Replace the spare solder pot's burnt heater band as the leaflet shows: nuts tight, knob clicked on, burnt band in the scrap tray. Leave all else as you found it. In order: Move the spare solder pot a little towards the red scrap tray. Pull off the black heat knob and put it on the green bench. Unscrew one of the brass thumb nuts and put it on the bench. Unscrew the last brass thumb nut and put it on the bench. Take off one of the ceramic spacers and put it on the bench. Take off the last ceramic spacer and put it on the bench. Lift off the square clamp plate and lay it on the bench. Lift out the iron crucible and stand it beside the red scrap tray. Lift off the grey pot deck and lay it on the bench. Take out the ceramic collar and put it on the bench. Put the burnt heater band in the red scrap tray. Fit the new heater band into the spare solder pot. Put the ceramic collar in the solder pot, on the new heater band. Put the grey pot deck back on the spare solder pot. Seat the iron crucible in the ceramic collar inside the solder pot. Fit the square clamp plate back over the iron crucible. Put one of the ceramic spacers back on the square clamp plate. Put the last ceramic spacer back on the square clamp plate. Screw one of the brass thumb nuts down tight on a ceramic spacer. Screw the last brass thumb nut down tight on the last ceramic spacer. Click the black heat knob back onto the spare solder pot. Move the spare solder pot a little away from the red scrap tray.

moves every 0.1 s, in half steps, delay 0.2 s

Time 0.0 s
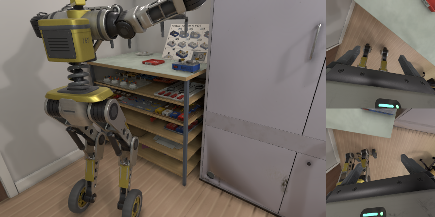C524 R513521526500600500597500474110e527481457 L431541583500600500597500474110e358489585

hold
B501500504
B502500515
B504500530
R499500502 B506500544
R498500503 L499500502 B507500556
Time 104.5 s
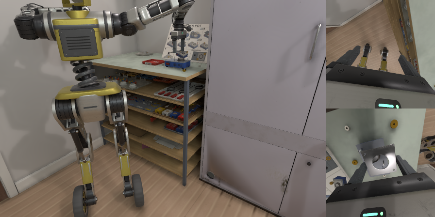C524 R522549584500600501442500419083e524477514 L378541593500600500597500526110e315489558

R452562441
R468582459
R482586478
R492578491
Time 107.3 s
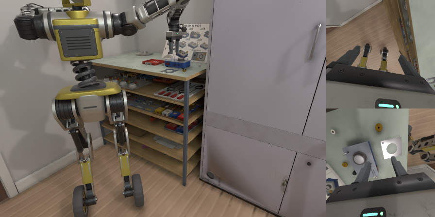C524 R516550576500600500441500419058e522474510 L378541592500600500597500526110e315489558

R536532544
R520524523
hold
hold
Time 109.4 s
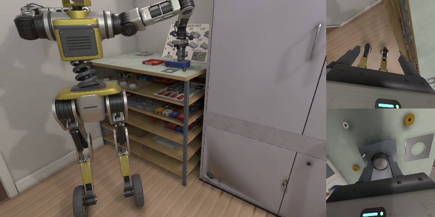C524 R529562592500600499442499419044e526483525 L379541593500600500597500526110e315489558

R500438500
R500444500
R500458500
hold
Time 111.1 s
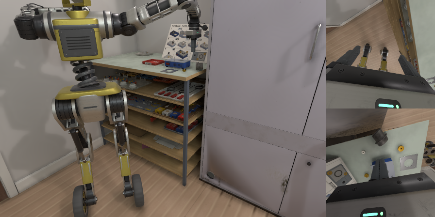C524 R547550577500600500440500420000e523478511 L378541593500600500597500526110e315489558

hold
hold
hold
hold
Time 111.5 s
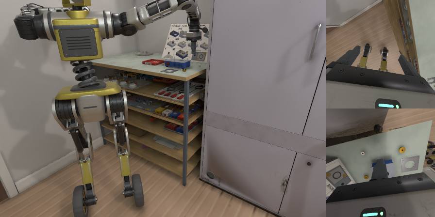C524 R547551577500600500440500420000e524478511 L378541593500600500597500526110e315489558

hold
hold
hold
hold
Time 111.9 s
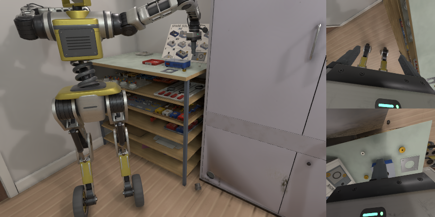C524 R547551577500600500440500420000e524478511 L378541593500600500597500526110e315489558

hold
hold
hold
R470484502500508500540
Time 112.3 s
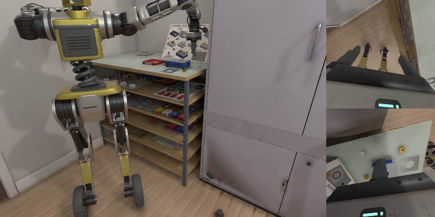C524 R547551577500600500440500420000e524478511 L378541593500600500597500526110e315489558

R438470504500516500540
R411468506500518500540
R397476507500518500522
R390482509499520502500
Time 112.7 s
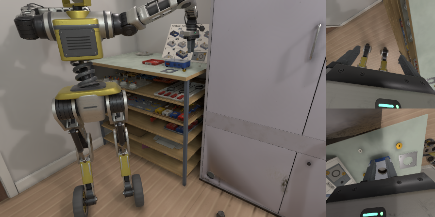C524 R541548577500600500436500423040e522476509 L379541593500600500597500526110e315489558

R388484508499520502500
R388486508500520500500
R388490508500520500500
R387492510500520503500e506502531
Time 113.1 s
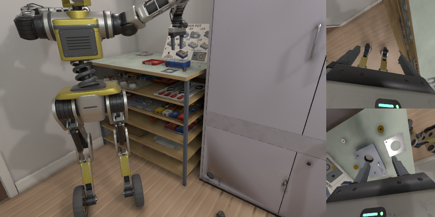C524 R518544579500600500426500433062e520471509 L378541593500600500597500526110e315489558

R387494510500518503500
R387496510500518500500
R390502509500520500500
R401510508500520503500
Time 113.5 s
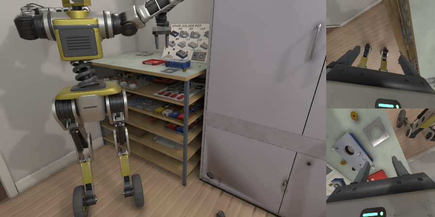C524 R497542581500600500418500443062e521470516 L378541593500600500597500526110e315489558

R421518506500518503500
R453514504500512503500
hold
hold
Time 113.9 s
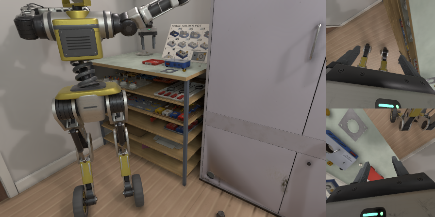C524 R473544582501600500410500456062e522474531 L378541593500600500597500526110e315489558

hold
hold
hold
B500500504
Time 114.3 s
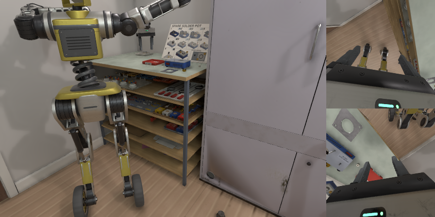C524 R471544583500600500409500458062e522475533 L378541593500600500597500526110e315489558

B500500514
B500500530
R499500502 L497500500 B500500545
B500500558
R497500500 B500500567
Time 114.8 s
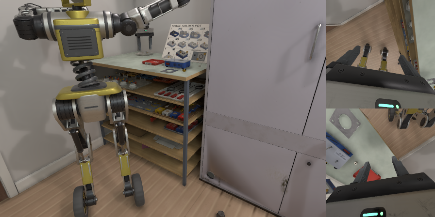C524 R468544585499600500411500454062e521475538 L375541591500600500595500530110e312489554

L498500499 B500500572
B500500572
B500500569
R500500500 B500500563
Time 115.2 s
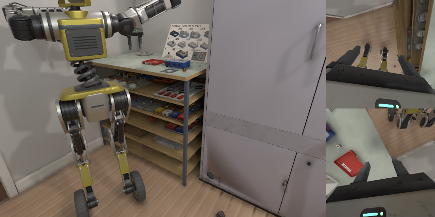C524 R449544596500600500421500438062e510475560 L356541584500600500588500547110e303489536

B500500553
L502500501 B500500539
B500500524
R503500500 B499500509
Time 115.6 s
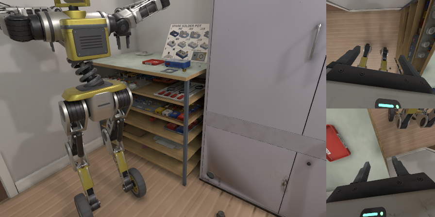C524 R429544603500600500434500424062e496475579 L341541573500600500578500563110e297489516

L502500501 B495500502
B488500501
B480500504
B472500506
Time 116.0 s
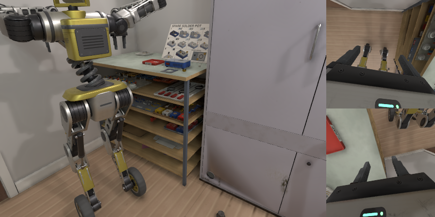C524 R425544603500600500438500422062e493475582 L338541570500600500575500566110e296489511

B465500508
B458499510
B452499511
B446499512
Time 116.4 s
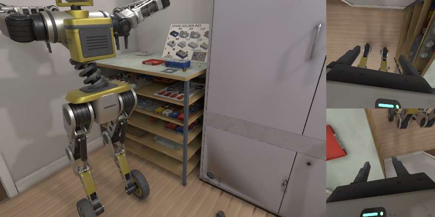C524 R430544597500600500439500421062e499475575 L343541563500600500574500567110e304489501

B441500513
B437500514
B434499515
B431499515
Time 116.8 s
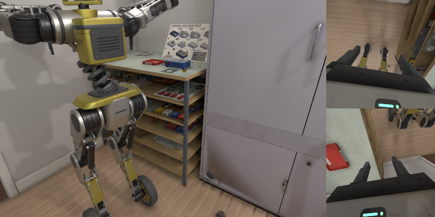C524 R443544579500600500442500419062e511475562 L357541542500600500571500570110e319489481

B428499516
B427499516
B426499516
B427499516
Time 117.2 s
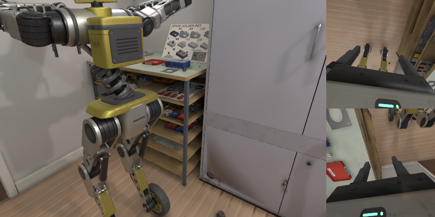C524 R456544562500600500445500416062e528475545 L372541522500600500569500573110e339489456

B428499516
B431499515
B434499515
B437499514
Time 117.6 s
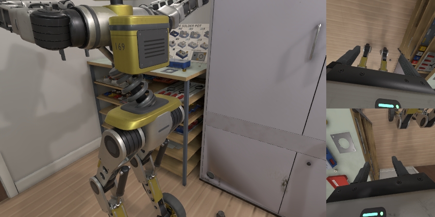C524 R477544539500600500450500414062e547475528 L395541494500600500565500576110e362489430

B442499513
B447499511
B453500510
B459500509
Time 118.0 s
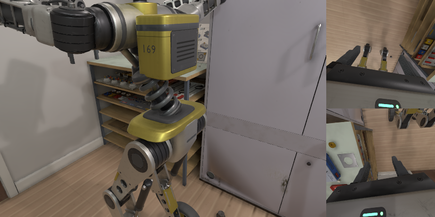C524 R491544524500600500453500412062e564475514 L411541476500600500562500579110e383489408

B465500508
B472500506
B480500505
B488500503
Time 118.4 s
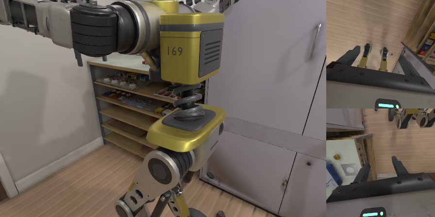C524 R505544511500600500456500410062e575475505 L426541461500600500559500581110e398489394

B496500500
B503500491
B508499478
R502502501 B512499463
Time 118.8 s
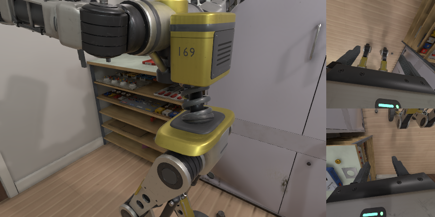C524 R508544507500600500457500410062e579475502 L430541456500600500559500581110e403489390

L503500502 B516499449
R502500501 B520499439
B523499431
R502500501500502500500 B524499427
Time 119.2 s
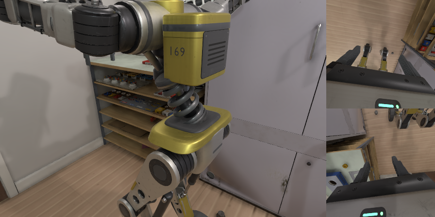C524 R516544510500600500448500415062e585475497 L433541467500600500566500575110e399489404

B524498425
B523498428
B522499433
B519499442
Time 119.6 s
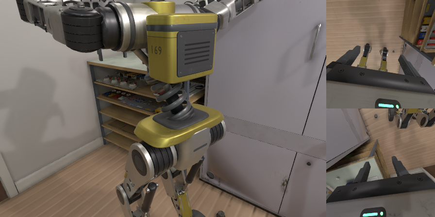C524 R532544514499600500430500428062e597475486 L442541489500600500581500559110e395489434

B516499453
B511499466
R498500499 B506500480
L498500499
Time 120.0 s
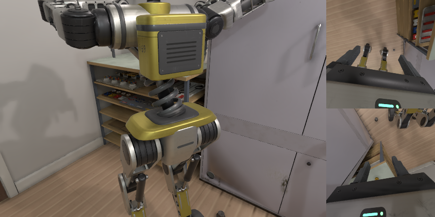C524 R546544514499600500419500442062e605475475 L453541506500600500590500544110e397489460

R497500500
R499500502 L498500499
hold
hold
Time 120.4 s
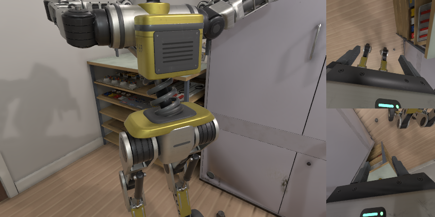C524 R548544514499600500417500444062e607475473 L455541508500600500591500541110e398489464

hold
R505522491498500499500
R511548483497500498500
R516572477495498496500
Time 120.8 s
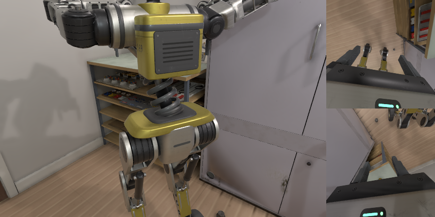C524 R549545514500600500417500444062e607475473 L455541508500600500591500541110e398489464

R518586471495498496500
R522594466495498496500
R522594466494500495500
R522594466494500495500
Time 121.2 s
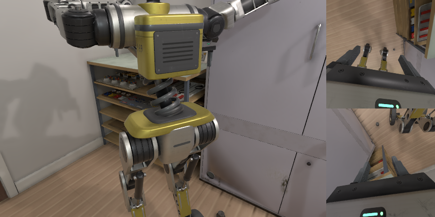C524 R552558509502600497417500444062e607477474 L455541508500600500591500541110e398489464

R522596466494498495500
R522596466495498496500
R521594468495500496500
R522594469494500495500
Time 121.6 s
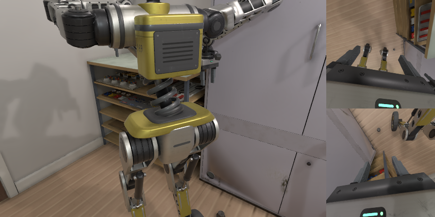C524 R557581501506599492418500443062e607484480 L455541508500600500591500541110e398489464

R523596468494500495500
R525596466494498495500
R523594468494498495500
R522594469494500495500
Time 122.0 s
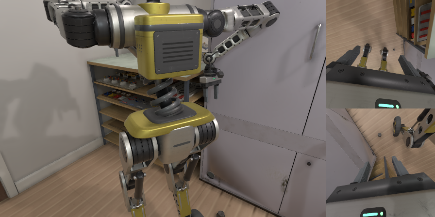C524 R562602494509599487418500443062e608498484 L455541508500600500591500541110e398489464

R522594469494500495500
R525594469494498495500
R525594469495498496500
R525596469495500496500
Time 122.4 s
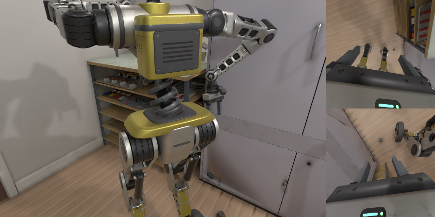C524 R567622487513598482419500442062e608515483 L455541508500600500591500541110e398489464

R523596468494500495500
R525594469494500495500
R525594469494500495500
R524594470494498495500
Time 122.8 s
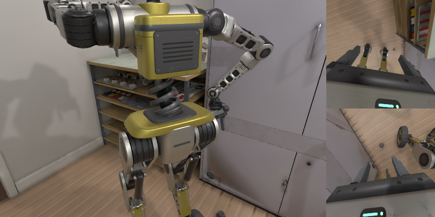C524 R572643480516596477419500442062e605531478 L455541508500600500591500541110e398489464

R521590471495498496500
R519572477495500496500
R514552483
R506528492
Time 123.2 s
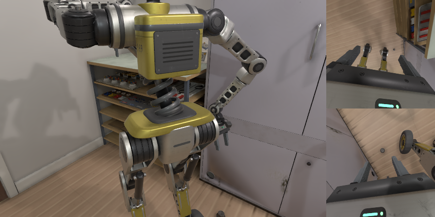C524 R577663473519594473419499441062e599546473 L455541508500600500591500541110e398489464

hold
hold
hold
R500500500
R500504500 L500504500
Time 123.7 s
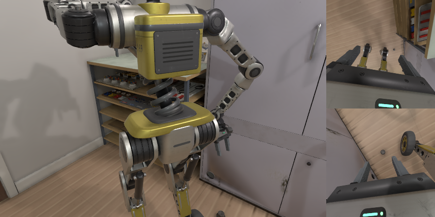C524 R578668472520594472419500441062e596551472 L455541508500600500591500541110e398489464

R500510500e499510502 L500510500e500510500
R500518500e500518503 L500518500e500518500
R500524500e500526503 L500524500e500526500
R500530500e502532501 L500530500e500532500
R500538500e500540500 L500538500e500538500
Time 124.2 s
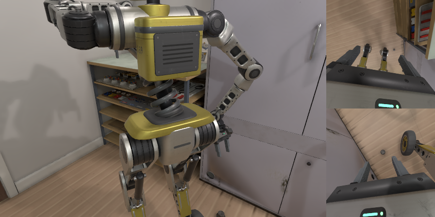C524 R579670472520594472419500441062e595553472 L455543508500600500591500541110e398491464

R500544500e497544500 L500546500e500542500
R500550500e493548499 L500550500e500546500
R500548500e494548498 L500548500e500544500
R500544500e498544499 L500544500e500542500
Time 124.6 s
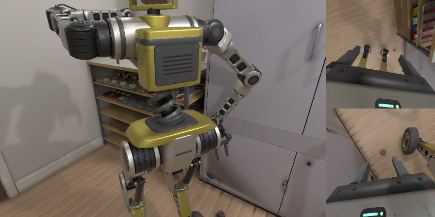C524 R579677472520594472419500441062e595561472 L455550508500600500591500541110e398499464

R502540501e500542500 L500540500e500542500
R502540501e500542500 L500540500e500542500
R500540500e500542500 L500540500e500540500
R500542500e499542502 L500542500e500542500
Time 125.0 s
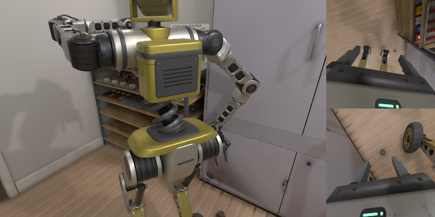C524 R578688472520594472419500441062e594571472 L455561508500600500591500541110e398508465

R500540500e499542502 L500540500e500540500
R500538500e500540500 L500540500e500540500
R500538500e500540500 L500538500e500538500
R500538500e500540500 L500538500e500538500
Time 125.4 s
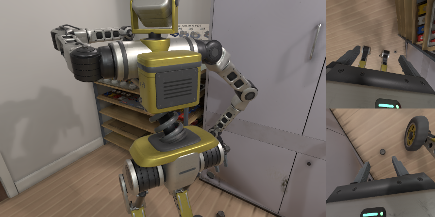C524 R578697472520594472419500441062e594580472 L455569508500600500591500541110e398517464

R500538500e500540500 L500538500e500538500
R500538500e500540500 L500540500e500540500
R500540500e500540500 L500540500e500540500
R500540500e500540500 L500540500e500540500
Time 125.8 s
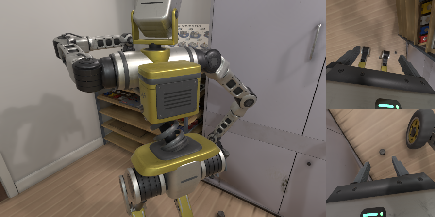C524 R578704472520594472419500441062e594588472 L455577508500600500591500541110e398525464

R500540500e500540500 L500540500e500540500
R500540500e500540500 L500540500e500540500
R500540500e500540500 L500540500e500540500
R500540500e500540500 L500538500e500540500
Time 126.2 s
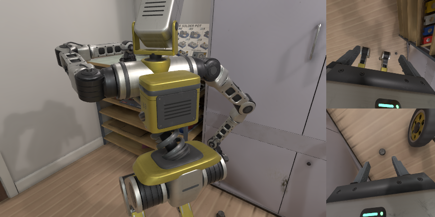C524 R578713472520594473419500441062e594597471 L455586508500600500591500541110e398534464

R500538500e500540500 L500538500e500540500
R500538500e500540500 L500538500e500538500
R500538500e502540501 L500540500e500538500
R500542500e499542502 L500542500e500542500
